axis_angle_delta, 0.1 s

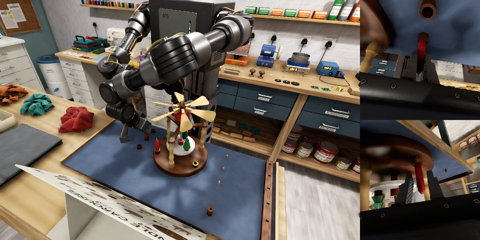R 282 221 79, 22 66 -72, -95 32 0, 27. L 407 74 64, -56 -10 -83, 18 -98 0, 12. Camera 794 592 587, -62 -52 -59, -66 75 3

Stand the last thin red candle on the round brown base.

right position: -0.8 -2.3 0.5; rotation: -0.94 0.34 0.02 0.5
left position: 0.6 1.5 2.2; gripper: 0.0
